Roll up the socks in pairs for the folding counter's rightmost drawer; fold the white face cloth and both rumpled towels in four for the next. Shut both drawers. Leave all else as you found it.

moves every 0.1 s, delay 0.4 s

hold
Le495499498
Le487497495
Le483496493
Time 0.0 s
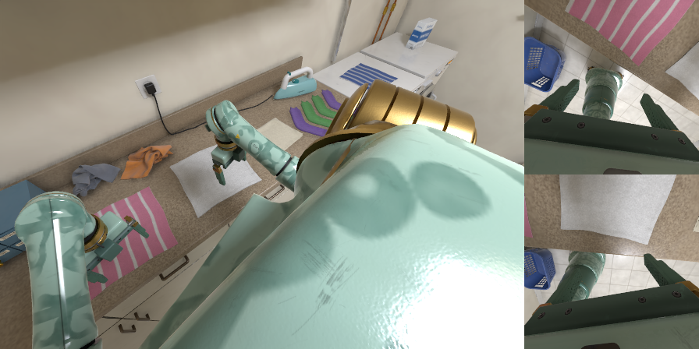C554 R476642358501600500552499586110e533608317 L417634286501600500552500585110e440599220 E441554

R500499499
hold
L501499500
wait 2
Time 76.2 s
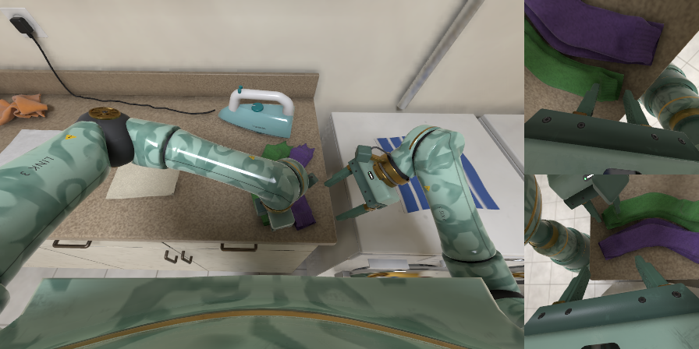C559 R544618302443582491485500599080e597603244 L506634300497599511526512404044e438564306 E500558

hold
R500501500
hold
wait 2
L500503501500499500500
L500507501500497500500
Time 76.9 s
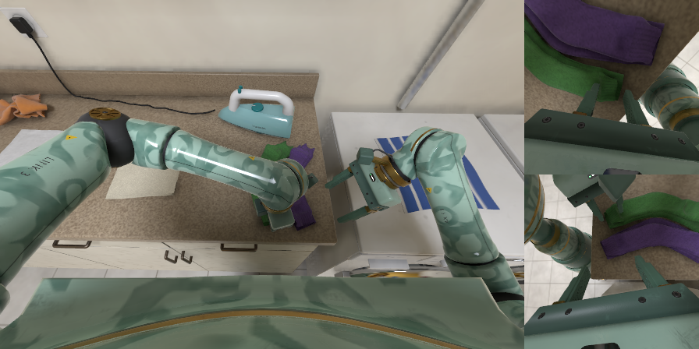C559 R544619301444582491484500599080e597603244 L506634300497599511526512404044e438564306 E500558

L500509501499496500500
L500509501499496500500
hold
hold
hold
L499500500
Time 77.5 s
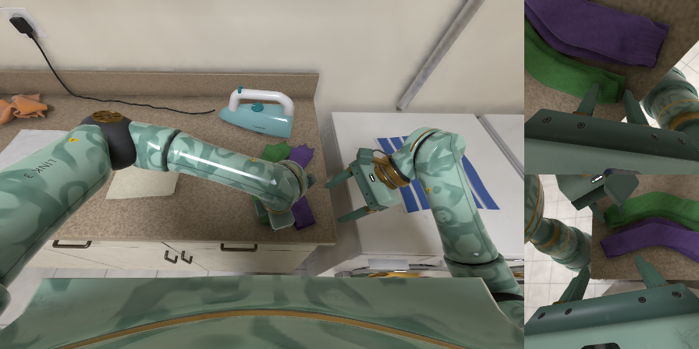C559 R544619301444582491484500599080e597603244 L506637300496599510530511405044e439566306 E500558

L499501500
L500502500
L500502500
L500502500
L500502500
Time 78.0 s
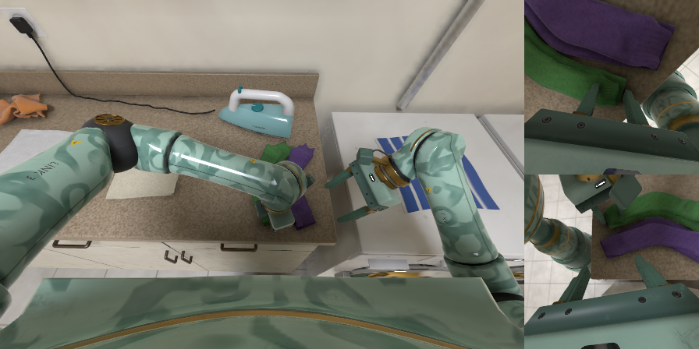C559 R544619301444582491484500599080e597603244 L506638301496599510531511405044e439566305 E500558

L500502500500500499496
L500502500
L500502499500500500495
hold
L500502500500500500495
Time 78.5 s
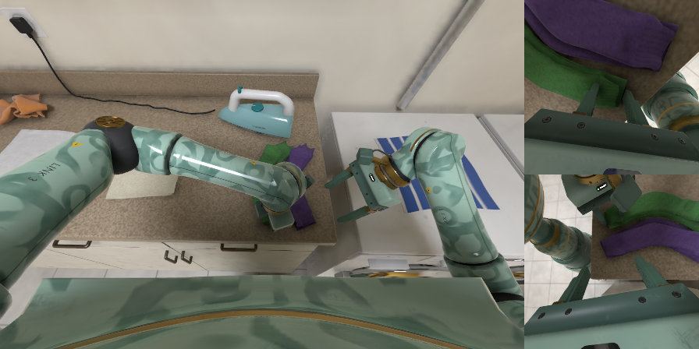C559 R544619301444582491484500599080e597603244 L506639301497599510531511405040e438567305 E500558

hold
hold
hold
L499501500500500500493
hold
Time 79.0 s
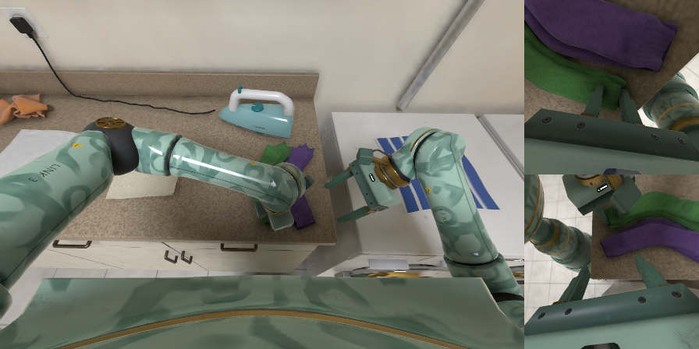C559 R544619301444582491484500599080e597603244 L506640301497599510531511405030e438567305 E500558

L500502499
hold
L500502499500500500496
hold
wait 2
L499501499499500500494
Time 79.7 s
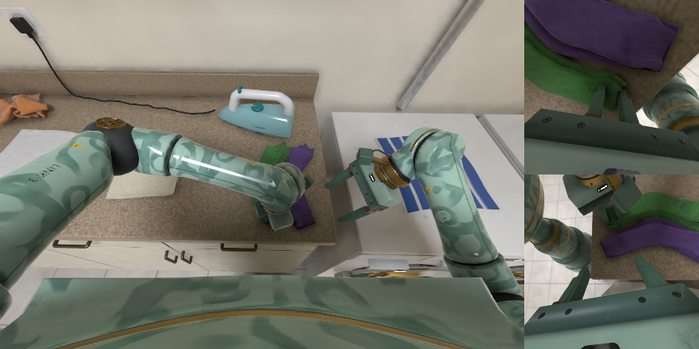C559 R544619301444582491484500599080e597603244 L506640301497599511531511405019e438568305 E500558

hold
L500502499
hold
L500502499500500500496
hold
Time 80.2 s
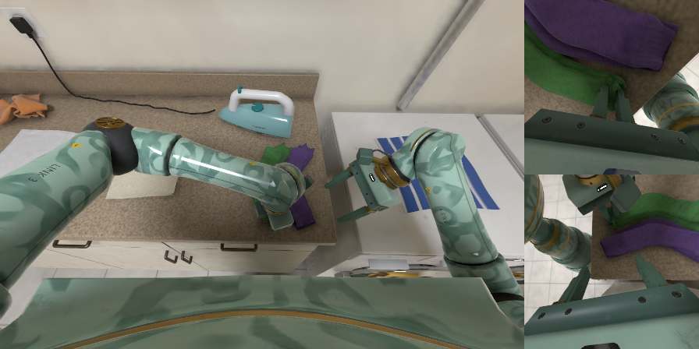C559 R544619301444582491484500599080e597603244 L506640301497599510530511405014e438567305 E500558

hold
hold
L500502499499500500496
hold
L499502499
hold
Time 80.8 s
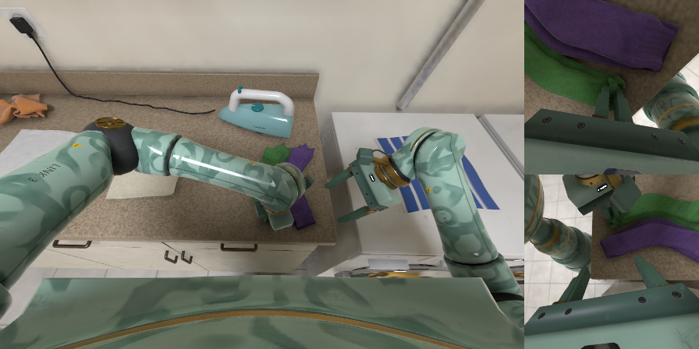C559 R544619301444582491484500599080e597603244 L506640301497599511530511405010e438567305 E500558

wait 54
L500499499498500500500
L500496499496499499500
L499493500492499498500
L499490501490500497500
L499488502488500496500
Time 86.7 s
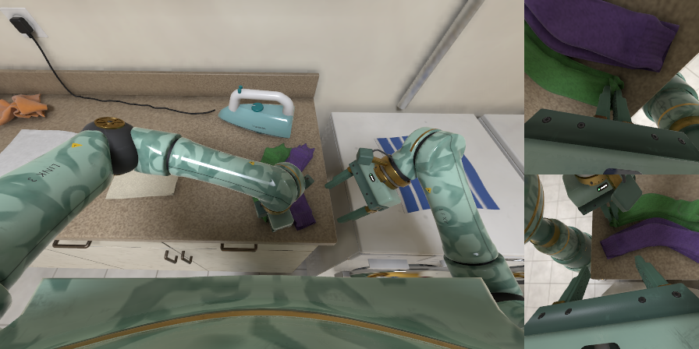C559 R544619301444582491484500599080e597603244 L506639301497599510530510405007e438567305 E500558

L498488503486500495500
L497490505485500495500
L497493506484500495500
L498494507483500495500
L498495508483500494500
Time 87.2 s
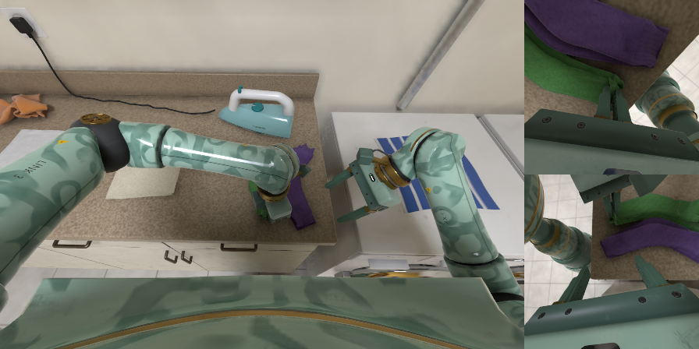C559 R544619301444582491484500599080e597603244 L506634302503600491531491405007e433566306 E500558

L497497508484500494500
L496499509484500494500
L496501509484500495500
L497502509484499495500
L497504509486499495500
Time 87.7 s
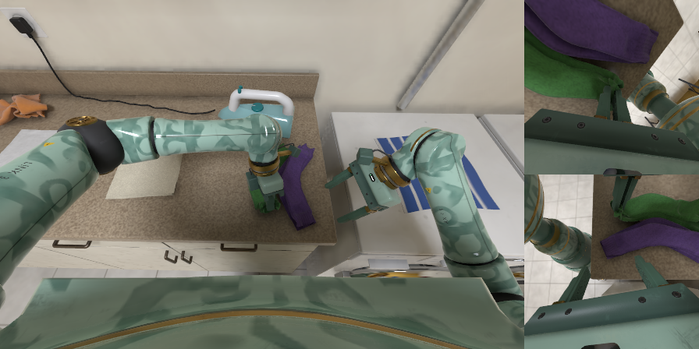C559 R544619301444582491484500599080e597603244 L505632306512592462529460413006e430567304 E500558

L497505508487500495500
L498507506488500496500
L499508504490500497500
L499507503492500497490
L499505502495500498500
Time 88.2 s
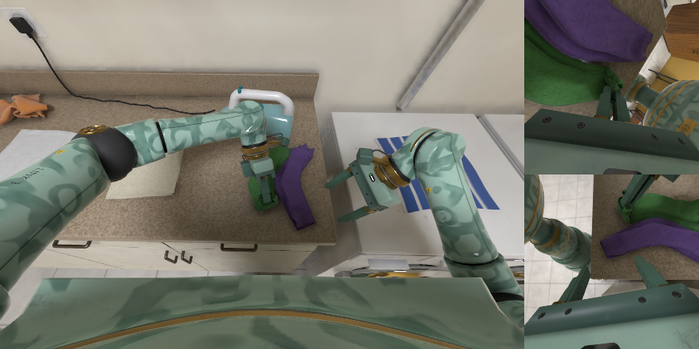C559 R544619301444582491484500599080e597603244 L503633311520577439524436427006e435571303 E500558

hold
L500501500499500500500
hold
hold
hold
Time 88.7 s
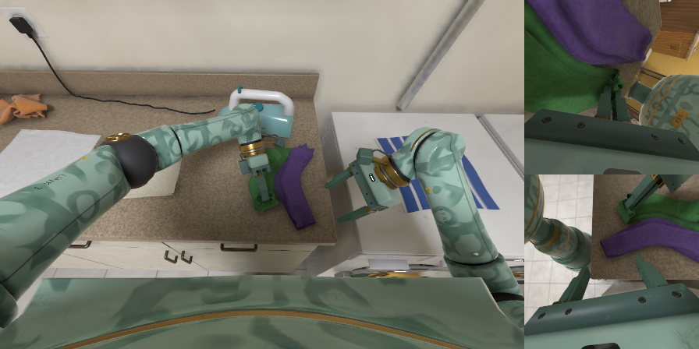C559 R544619301444582491484500599080e597603244 L502636312524567430521426436005e442573302 E500558

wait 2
L500499499500500500505
L500499499500500500510
L500498499500500500503
L500498499500501500497
L500498499
L500498498500500500506
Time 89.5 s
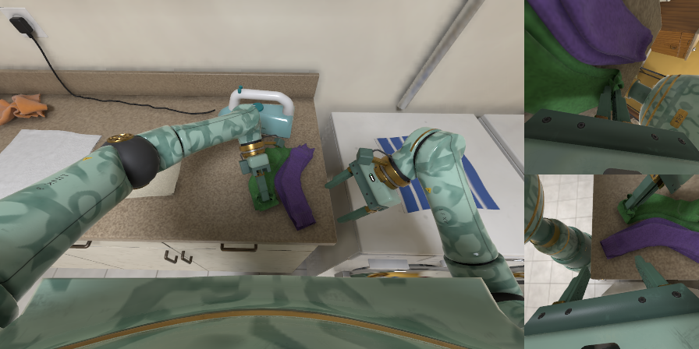C559 R544619301444582491484500599080e597603244 L502636312523567430521426437015e443573302 E500558

L500497498
hold
L501498499
hold
hold
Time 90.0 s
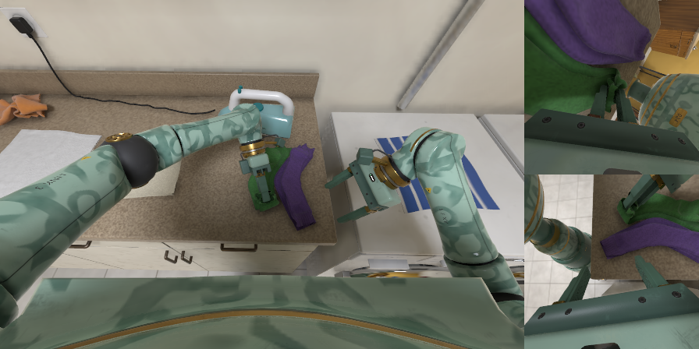C559 R544619301443582491484500599080e597603244 L502635312523567429521426436018e442573302 E500558

L500499499500501500503
hold
L500499500500500500500
hold
hold
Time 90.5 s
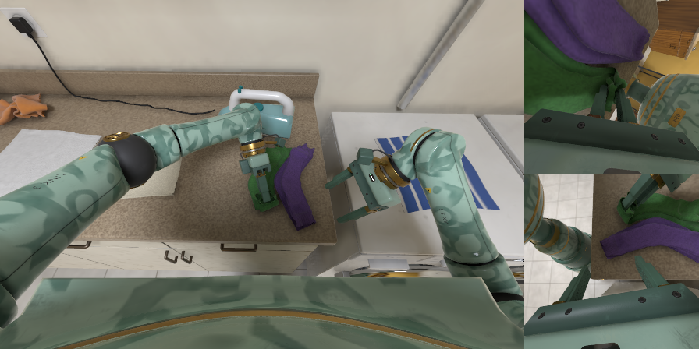C559 R544619301444582491484500599080e597603244 L503635311523567429521426436018e442573302 E500558

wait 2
L499499502
L498498505501500500500
L497496509502500500500
L496494512503500501500
L496491512506500502500
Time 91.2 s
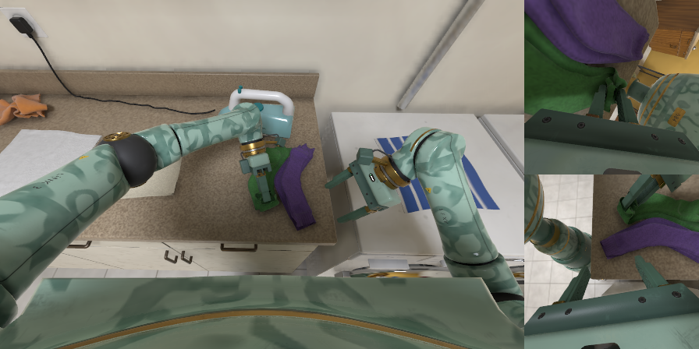C559 R544619301444582491484500599080e597603244 L502634312523567429521426436021e442573302 E500558

L496489511509500503500
L496488509512500503500
L497488506513500504505
L499490502514500505500
L501492498515500505506
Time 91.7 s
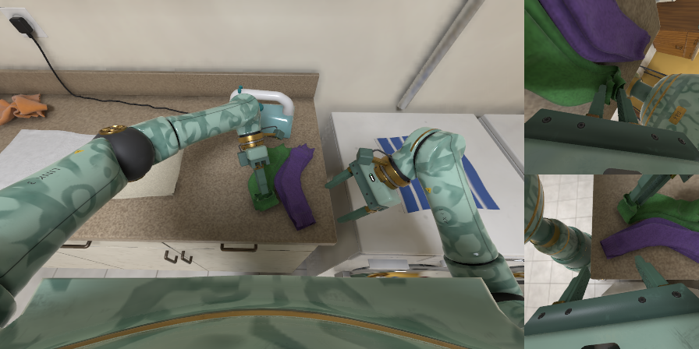C559 R544619301443582491484500599080e597603244 L501631317521573435523432430021e440569304 E500558

L502494495516500505500
L502495493517500506506
L502495492517500506500
L502495492516500505505
L503495493515500505500
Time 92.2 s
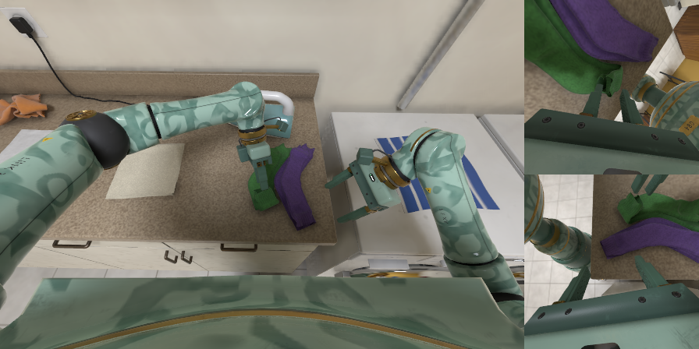C559 R544619301443582491484500599080e597603244 L500626318514589457527455415032e431564306 E500558

L502496494514500505500
L502496495511500503500
L501497496508500502500
hold
L500499499501500501503
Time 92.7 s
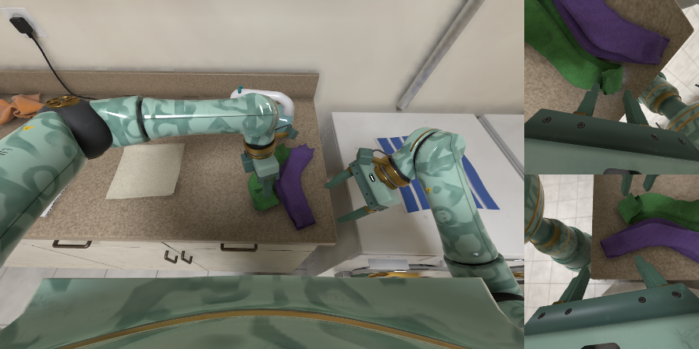C559 R544619301443582491484500599080e597603244 L502624315505599485530484406043e429558308 E500558

hold
hold
L500500499
hold
hold
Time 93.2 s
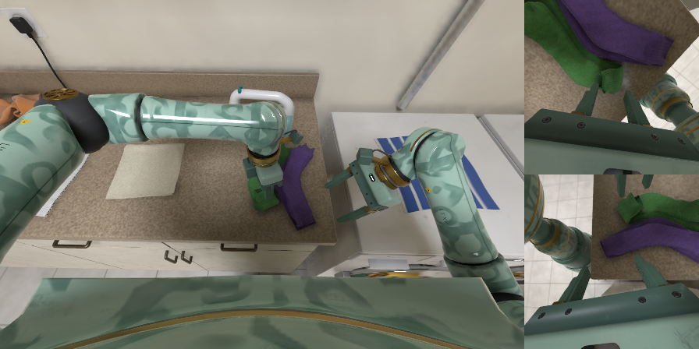C559 R544619301444582491484500599080e597603244 L502623314503600492531492405046e429557308 E500558

hold
L500501499502499501497
L501503497505499502500
L502505496509498503500
L502507494512497505500
L502508493514496506500
L502509493515496506496
L502509494515496505500
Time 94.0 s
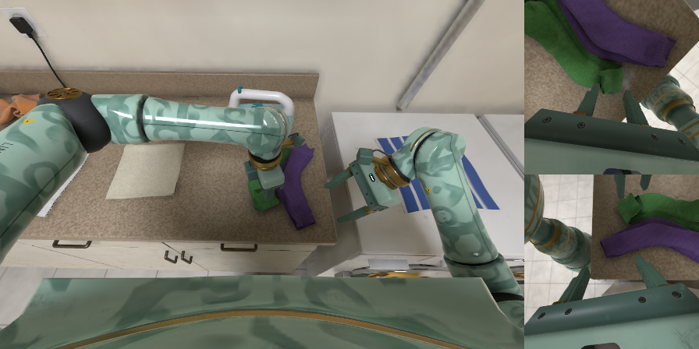C559 R544619301444582491484500599080e597603244 L502625313500600499533499405043e431556308 E500558

L501509494514497505500
L501510495512498505500
L500512498509498504500
L499513500505499503500
L499513501503500502500
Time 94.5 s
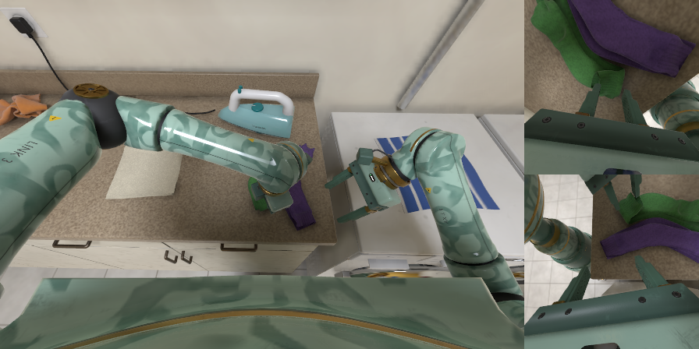C559 R544619301444582491484500599080e597603244 L503629310490597524538526411039e440555309 E500558

L499510501502500501500
L499507501
hold
L500501500
L500500500
